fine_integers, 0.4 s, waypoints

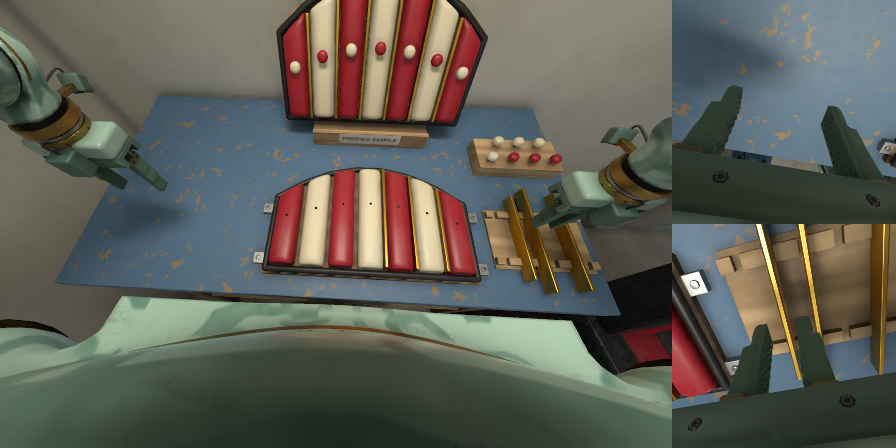R 354 -389 86, 0 0 -100, -1 -100 0, 22. L 375 379 126, 1 0 -100, 0 -100 0, 68. Base. Head 3 66. Camera 155 3 472, 41 2 -91, 5 -100 0
35436,-38883,8617,-31369,136,-29,2196,37454,37932,12622,31400,-57,79,6768,0,0,0,522,11499

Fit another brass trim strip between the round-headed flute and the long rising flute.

35158,-41964,5433,-31424,139,-26,2196,37480,37934,12608,31411,-57,70,6768,-9,-8,-4,528,11496
